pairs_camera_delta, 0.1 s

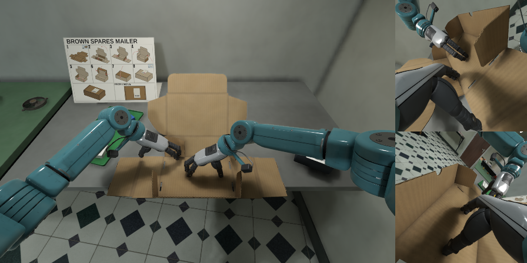R 25 145 655, -2 70 71, -100 -5 2, 94, tips 15 -8 124, 21 102 126, 6 101 125. L -137 89 690, -6 55 83, -100 -4 -4, 96, tips 15 17 120, 21 -111 122, 5 -113 122. Base. Head 0 45. Camera 1378, 0 -71 -70

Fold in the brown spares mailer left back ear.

R: position x=+4 y=+10 z=+8 rotation rx=-0.6 ry=+0.8 rz=-0.9 grip=+1 thumb thumb_x=+0 thumb_y=-2 thumb_z=-1 index index_x=+0 index_y=+1 index_z=+0 middle middle_x=-1 middle_y=+2 middle_z=+1 | L: position x=-22 y=+1 z=-20 rotation rx=-3.0 ry=+0.0 rz=+0.0 thumb thumb_x=+0 thumb_y=+0 thumb_z=+0 index index_x=+0 index_y=+0 index_z=+0 middle middle_x=+0 middle_y=+0 middle_z=+0 | head pan=+0.1 tilt=+0.0
